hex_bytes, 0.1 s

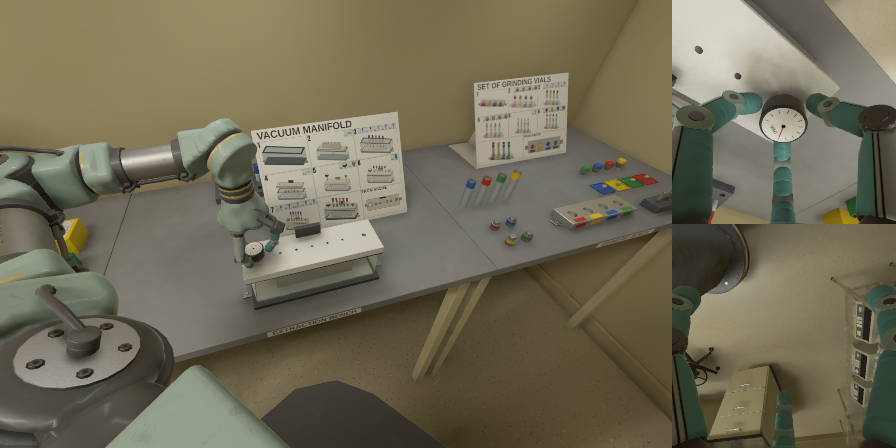R 530 171 -79, 0 100 0, 89 0 -45, 142, tips 0 -84 145, 73 42 146, -72 42 146. L -175 470 429, 0 100 0, -8 0 -100, 46, tips 0 31 146, 27 -15 146, -26 -17 146. Base. Head 35 42. Camera 612, 0 68 74, 100 0 0

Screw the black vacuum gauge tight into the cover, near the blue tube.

8008008008008008000008008008008008008008008008007FC8037F67FF7FB5FFAF98007E87FF7DB81080081B82D800800800800800800
